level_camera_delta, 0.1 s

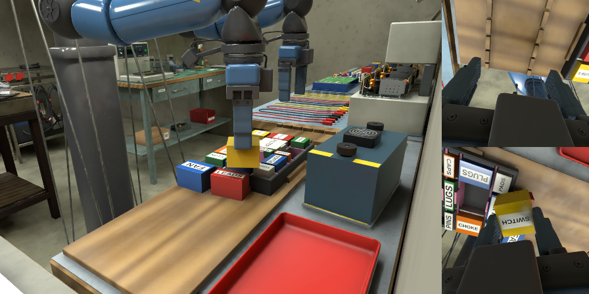R 34 163 503, 0 100 -1, -9 -1 -100, 48. L 190 150 835, 0 100 0, -57 0 -82, 94. Base. Camera 281, -1 34 94, 100 3 0

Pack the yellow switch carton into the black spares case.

R512501541500533500498 L500500500 B500500500
